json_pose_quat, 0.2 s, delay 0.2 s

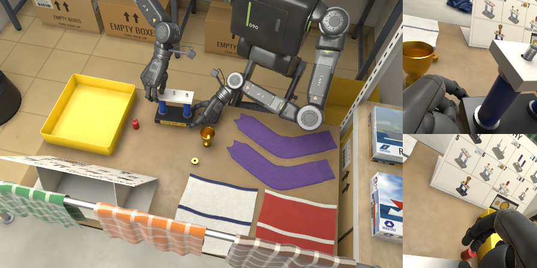R 460 -224 162, 2 1 -100, 100 -3 2, 22, tips 16 35 121, 24 72 126, 7 72 125, -10 41 65, -22 39 58. L 404 -122 20, 31 -70 -64, -92 -39 -2, 51, tips 14 -2 124, 17 -90 125, 6 -45 62, -10 -43 56, -22 -42 51. Base. Camera 1098 304 1173, -47 -26 -84, -50 87 1
{"right": {"position": [0.460, -0.224, 0.162], "rotation": [0.003, 0.718, 0.696, 0.013], "gripper": 0.022, "thumb": [0.016, 0.035, 0.121], "index": [0.024, 0.072, 0.126], "middle": [0.007, 0.072, 0.125], "ring": [-0.010, 0.041, 0.065], "little": [-0.022, 0.039, 0.058]}, "left": {"position": [0.404, -0.122, 0.020], "rotation": [0.226, 0.752, -0.504, 0.359], "gripper": 0.051, "thumb": [0.014, -0.002, 0.124], "index": [0.017, -0.090, 0.125], "middle": [0.006, -0.045, 0.062], "ring": [-0.010, -0.043, 0.056], "little": [-0.022, -0.042, 0.051]}, "base": [0.000, 0.000, 0.000]}

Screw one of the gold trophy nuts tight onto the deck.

{"right": {"position": [0.454, -0.225, 0.153], "rotation": [0.000, 0.718, 0.696, 0.005], "gripper": 0.058, "thumb": [0.014, -0.002, 0.124], "ring": [-0.010, 0.040, 0.066], "little": [-0.022, 0.039, 0.059]}, "left": {"position": [0.404, -0.122, 0.019], "rotation": [0.232, 0.756, -0.499, 0.354], "gripper": 0.035, "thumb": [0.023, -0.038, 0.120], "index": [0.017, -0.056, 0.120], "little": [-0.021, -0.041, 0.052]}}
